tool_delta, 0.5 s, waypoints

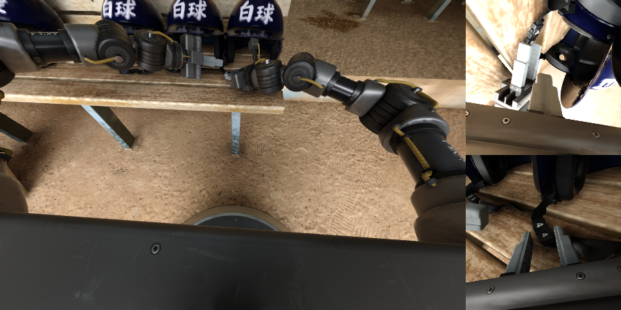R -3 377 579, -51 44 74, 83 0 56, 32. L -48 316 548, 81 39 44, 9 -82 57, 0. Head 4 59. Camera 394, 0 86 52, 100 0 0

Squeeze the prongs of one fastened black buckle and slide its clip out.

R500503502515500493500 L500500500
